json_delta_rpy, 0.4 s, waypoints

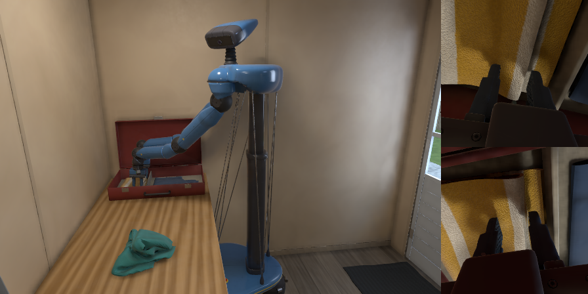R 646 -189 53, 5 1 -100, -99 -15 -5, 34. L 628 -1 52, 10 2 -99, -98 -15 -10, 34. Base. Camera 34 1678 785, 4 -96 -27, -100 -3 -2

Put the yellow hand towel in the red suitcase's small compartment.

{"right": {"position": {"x": 0.5, "y": -1.1, "z": -20.7}, "rotation": {"roll": 0.0, "pitch": -0.1, "yaw": 0.0}}, "left": {"position": {"x": 1.1, "y": 0.4, "z": -20.4}, "rotation": {"roll": 0.0, "pitch": 0.1, "yaw": -0.5}}}
